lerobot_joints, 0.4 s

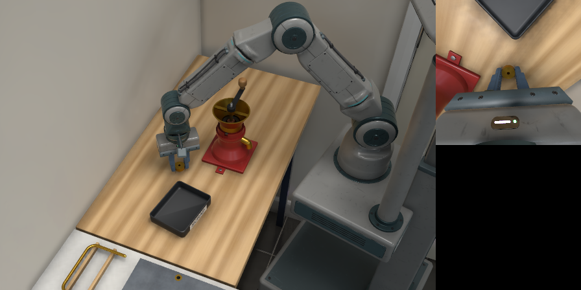R joints -29 35 11 99 -9 46 -96, 478 323 18, 0 0 -100, 63 78 0, 28. Torso joints 417. Camera -198 1104 1194, 39 -56 -73, -82 -57 0
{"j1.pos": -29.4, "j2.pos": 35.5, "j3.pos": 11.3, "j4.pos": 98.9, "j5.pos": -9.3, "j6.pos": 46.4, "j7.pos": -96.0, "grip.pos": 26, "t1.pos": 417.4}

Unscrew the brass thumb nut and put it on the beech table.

{"j1.pos": -29.4, "j2.pos": 35.5, "j3.pos": 11.3, "j4.pos": 98.8, "j5.pos": -9.3, "j6.pos": 46.5, "j7.pos": -96.0, "grip.pos": 38, "t1.pos": 417.4}
